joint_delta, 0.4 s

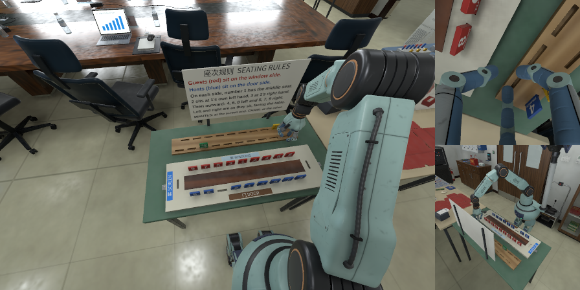R joints 19 41 89 2 44 -25, 504 -186 65, -3 -1 -100, 100 9 -3, 28, tips 0 -22 147, 19 11 146, -19 11 147. Torso joints 278. Base. Camera 43 205 719, 55 -4 -83, -7 -100 0

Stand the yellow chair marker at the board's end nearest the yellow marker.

R470617256500624534499t500499500i500500500m500500500
